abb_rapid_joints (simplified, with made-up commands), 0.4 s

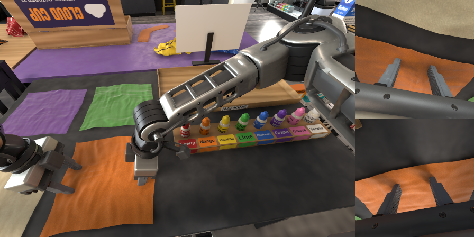R joints 92 11 -110 113 -100 56 15, 307 63 15, 0 26 -97, -100 1 0, 55. L joints 89 78 -110 129 -93 62 -42, 311 249 15, 0 -26 -97, 100 -1 0, 53. Torso joints 356. Base. Head -8 48. Camera 118 -11 427, 66 -9 -74, -14 -99 0
T_ROB_R: MoveAbsJ [92.0,10.8,-110.3,112.5,-100.1,56.4,14.6], v10, fine, tool0;
T_ROB_R: g_MoveTo 54.8;
T_ROB_L: MoveAbsJ [88.7,78.4,-109.8,128.9,-93.5,62.2,-42.1], v10, fine, tool0;
T_ROB_L: g_MoveTo 53.3;
Set_torso [355.9];
Set_base [0.0,0.0,0.0];
Set_head [-7.9,48.0];

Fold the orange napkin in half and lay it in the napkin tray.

T_ROB_R: MoveAbsJ [91.8,10.7,-110.4,112.4,-100.2,56.3,14.5], v10, fine, tool0;
T_ROB_R: g_MoveTo 44.8;
T_ROB_L: MoveAbsJ [88.4,78.3,-109.9,128.8,-93.8,61.9,-41.6], v10, fine, tool0;
T_ROB_L: g_MoveTo 43.3;
Set_head [-8.1,47.9];
